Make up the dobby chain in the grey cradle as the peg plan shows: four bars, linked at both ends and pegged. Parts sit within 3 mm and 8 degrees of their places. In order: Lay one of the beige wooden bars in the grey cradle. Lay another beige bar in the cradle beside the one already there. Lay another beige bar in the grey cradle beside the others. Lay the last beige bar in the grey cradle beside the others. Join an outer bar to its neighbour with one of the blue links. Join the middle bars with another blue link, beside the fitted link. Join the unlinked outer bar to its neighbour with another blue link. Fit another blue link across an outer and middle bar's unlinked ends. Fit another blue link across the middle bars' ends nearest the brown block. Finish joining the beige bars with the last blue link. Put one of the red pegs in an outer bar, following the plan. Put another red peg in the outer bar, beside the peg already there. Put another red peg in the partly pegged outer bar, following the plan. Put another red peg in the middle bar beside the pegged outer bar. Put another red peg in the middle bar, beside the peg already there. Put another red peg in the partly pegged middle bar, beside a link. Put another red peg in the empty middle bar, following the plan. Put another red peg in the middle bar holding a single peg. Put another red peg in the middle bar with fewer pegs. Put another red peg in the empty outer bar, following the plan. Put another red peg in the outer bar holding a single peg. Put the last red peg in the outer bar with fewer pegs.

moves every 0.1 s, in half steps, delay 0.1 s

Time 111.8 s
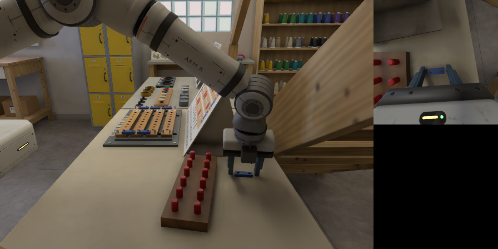C521 R537586391504594535599500487055e453485377

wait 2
R498474499498504499500
R501452498497512500472
R501448498493532502500
R501468498489550504500
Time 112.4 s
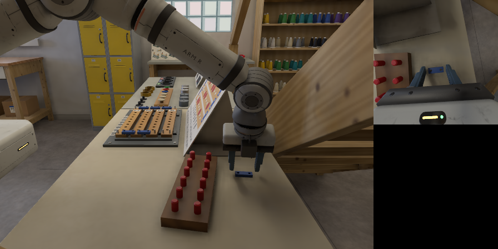C521 R537581391506594534599500483046e451481377

R502484497488558506500
R502492497488558506500
R502498497490560507500
R501500498488560509500
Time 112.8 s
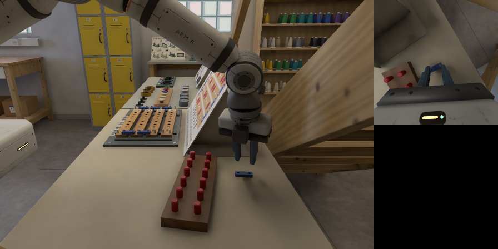C521 R537576390513597522585500447027e448474380

R500500497490560510500
R500500497492560511500
R497500498493560512500
R497500498495560514500
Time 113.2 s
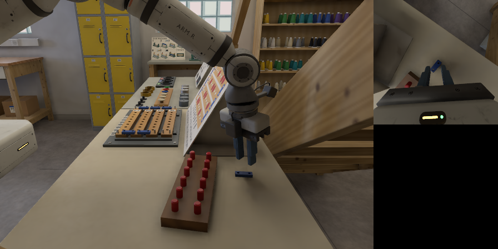C521 R537576390513599509554500416027e447474384

R498500499496560512500
R497500500498560513500
R496502502499554512500
R497502500500544510500
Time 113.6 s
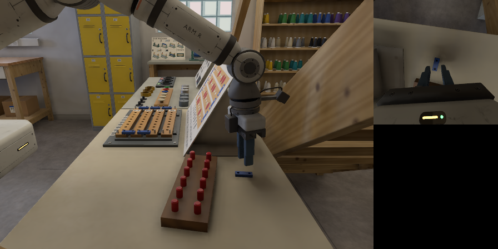C521 R537577390506600501513500401027e449477386

R497502500501530508500
R500502500501518506500
R500502500
R498502499500504500500
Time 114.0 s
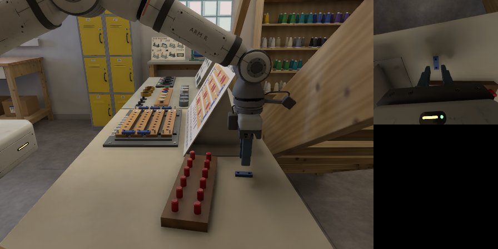C521 R537577390500600500489500401027e451480387

hold
R500500500
hold
hold
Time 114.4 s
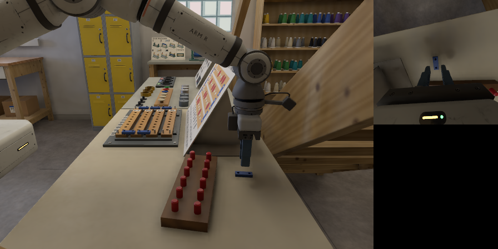C521 R536577390500600500487500401027e451481387

hold
R500514500
R500528500
R501534498
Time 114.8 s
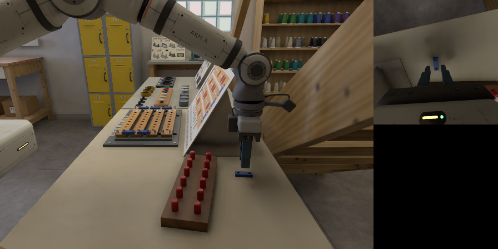C521 R536579390500600500487500401027e451481387

R501530498
R500526500
R500520500
R500510500
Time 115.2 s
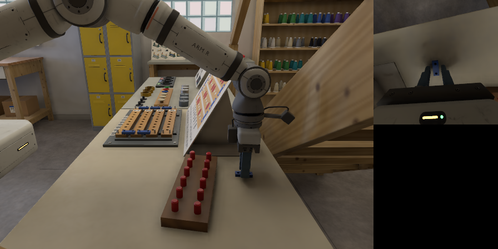C521 R537586390500600500487500401027e453485387

hold
hold
R500500500500500500473
hold
hold
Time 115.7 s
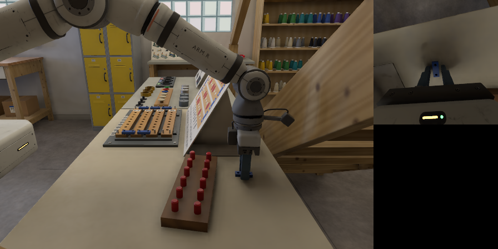C521 R537587390500600500487500401027e453486387

hold
hold
hold
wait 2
R497476500
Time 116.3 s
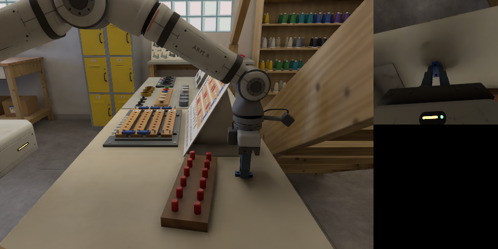C521 R537587390500600500487500401015e453486387

R493452500
R477428498
R455424496500498500500
R428440496
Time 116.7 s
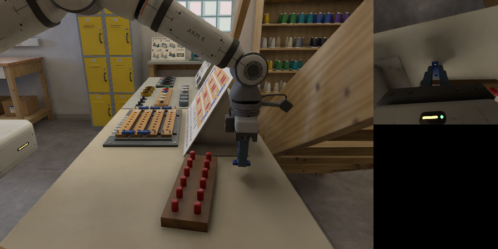C521 R534576389501600500487500401015e450479387

R407464497499498502500
R398486508499496502500
R399496524
R408500546500496503500
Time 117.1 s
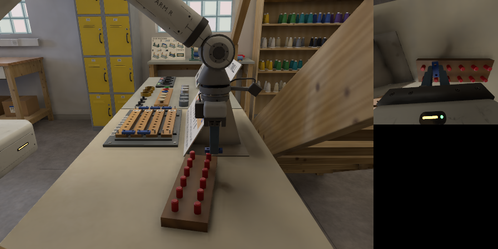C521 R515569390501600500490500401015e438460387

R419500564
R430500580502496501500
R438500586500496500500
R446498592500496500500
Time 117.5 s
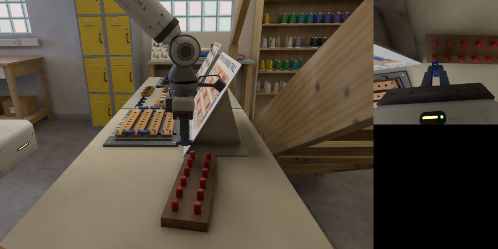C521 R498569404500600500492500400015e429450393

R452500594
R455500596502498501500
R453500595502496501500
R455500596
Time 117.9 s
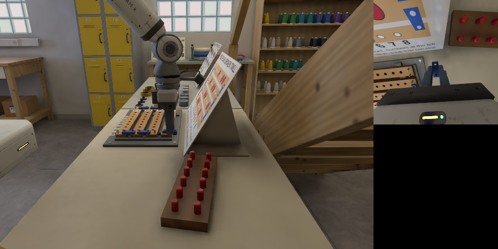C521 R488569424500600500494500400015e423447402

R456504592502496501500
R464510578
R471514558
R486516532
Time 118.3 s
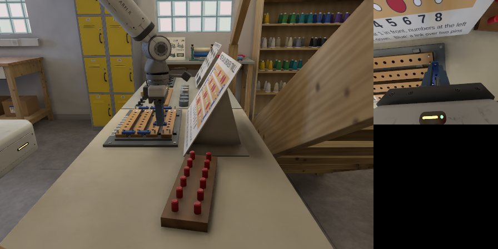C521 R479571442500600500497500400015e419447412

R494518511
R500514500
hold
hold
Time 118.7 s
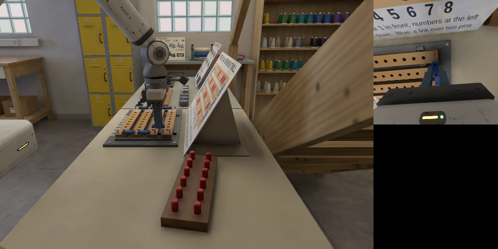C521 R478574445500600500497500400015e420448414

R500500500
hold
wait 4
R500502500
R500506500498498499500
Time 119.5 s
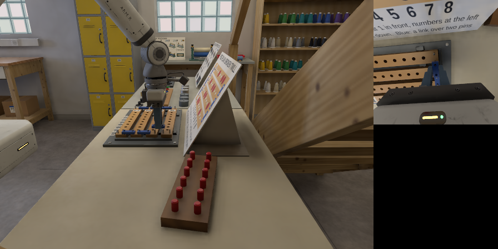C521 R478574445500600500497500400015e420449414

R502508501
R500510500500498500500
R500510500
R498510499
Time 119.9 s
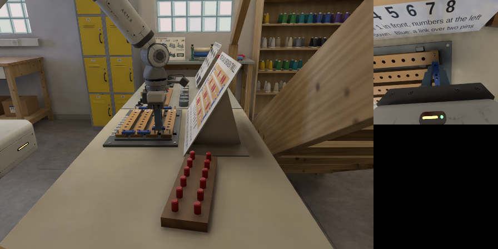C521 R478576445500600500498500400015e421449415

R500510500
R500512500
R500510500
R500510500
